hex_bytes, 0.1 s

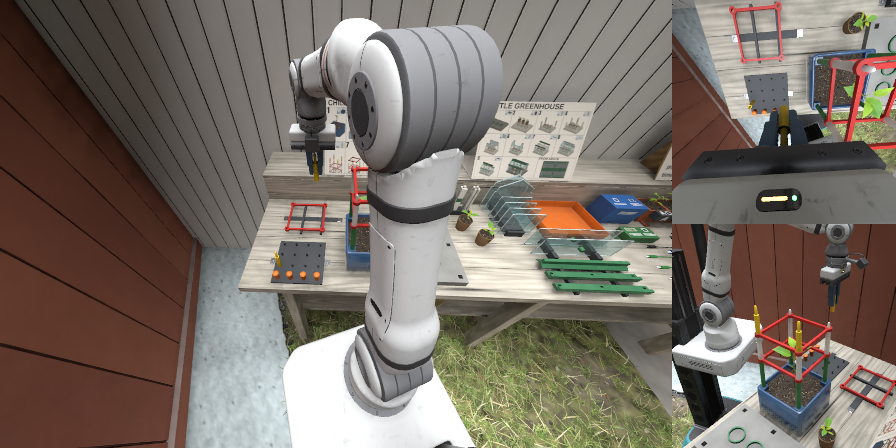R -57 369 541, 0 100 -1, 100 0 -2, 14. Base. Head -18 48. Camera 735, 0 74 67, 100 0 0

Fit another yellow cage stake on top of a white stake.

86A8DB753800800800FFF800800800800800
